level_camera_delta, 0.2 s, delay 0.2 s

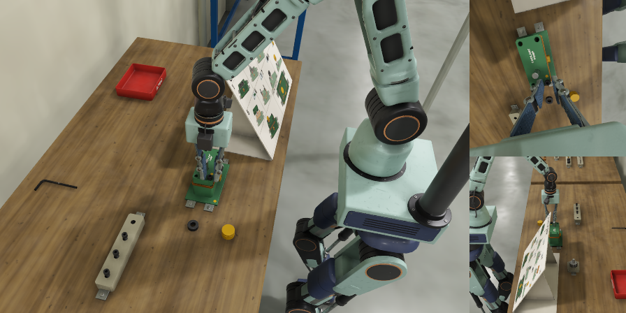R -37 721 633, 0 100 0, 98 0 -17, 22. Base. Camera 822, 3 72 69, 100 -3 0

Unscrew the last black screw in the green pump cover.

R500500500500500501478 B500500500
